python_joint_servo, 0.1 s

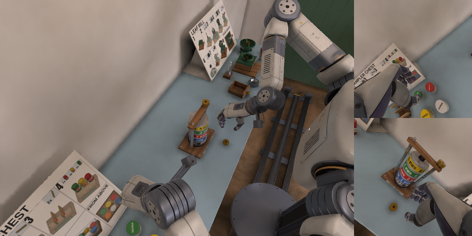R joints 114 22 -115 138 -123 76 -64, 390 -29 944, 0 0 -100, 99 14 0, 40, tips 15 19 125, 21 74 125, 4 75 125, -13 75 122, -28 77 109. L joints 104 86 -85 115 82 -74 28, 490 404 1067, 0 0 -100, -100 5 0, 41, tips 15 -19 124, 21 -74 125, 4 -75 125, -13 -75 122, -28 -77 110. Torso joints 656. Base. Camera 311 505 1657, 33 -52 -79, -87 -50 -3
right.servo_j([1.998, 0.375, -2.008, 2.404, -2.138, 1.323, -1.123])
right.gripper.move(0.040)
right.move_thumb(0.015, 0.019, 0.125)
right.move_index(0.021, 0.074, 0.125)
right.move_middle(0.004, 0.075, 0.125)
right.move_ring(-0.013, 0.075, 0.122)
right.move_little(-0.028, 0.077, 0.109)
left.servo_j([1.815, 1.497, -1.488, 2.009, 1.431, -1.286, 0.489])
left.gripper.move(0.041)
left.move_thumb(0.015, -0.019, 0.124)
left.move_index(0.021, -0.074, 0.125)
left.move_middle(0.004, -0.075, 0.125)
left.move_ring(-0.013, -0.075, 0.122)
left.move_little(-0.028, -0.077, 0.110)
torso.move(0.656)
base.move(0.000, 0.000, 0.000)

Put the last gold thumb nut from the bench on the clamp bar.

right.servo_j([1.945, 0.350, -2.040, 2.398, -2.252, 1.245, -1.192])
left.servo_j([1.816, 1.495, -1.488, 2.009, 1.430, -1.287, 0.490])
left.gripper.move(0.040)
left.move_little(-0.028, -0.077, 0.109)
